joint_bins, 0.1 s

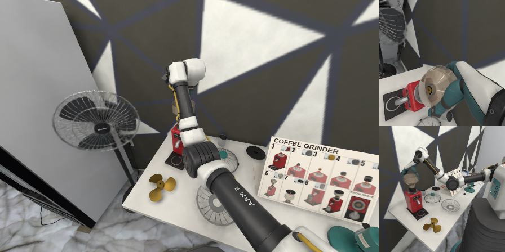R joints 72 -11 68 -7 -101 0, 674 -134 336, 0 0 -100, 100 9 0, 96, tips 16 -17 120, 21 111 121, 5 109 125, -12 104 122, -28 102 103. Torso joints 326. Base. Camera 104 -23 641, 78 -20 -60, -24 -97 1

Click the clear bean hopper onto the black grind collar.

126 128 129 128 129 128 255 127 128 128 128 128 128 127 128 128 128 128 128 128 128 128 128 128 128 128
